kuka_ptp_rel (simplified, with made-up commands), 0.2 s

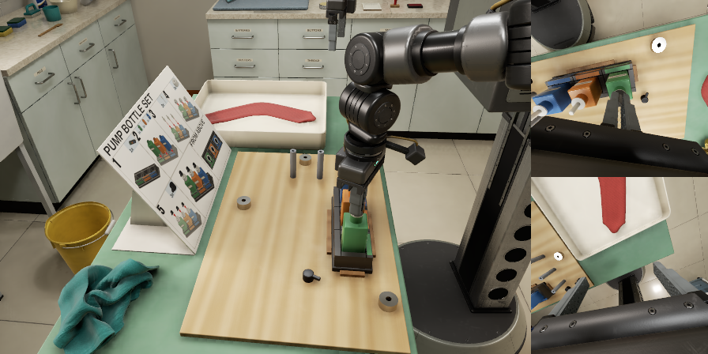R joints 138 26 -126 128 -55 27 -156, 420 -201 274, 0 0 -100, -31 -95 0, 110. L joints 121 55 -130 119 -70 8 119, 440 397 153, 0 0 -100, 51 86 0, 7. Torso joints 743. Camera 577 1007 668, 4 -81 -59, -100 -3 -4

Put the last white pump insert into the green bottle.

L: PTP_REL {A1 -0.02, A2 -0.05, A3 0.01, A4 0.01, A5 0.01, A6 -0.02, A7 0.05}
L: GRIP(19.6)
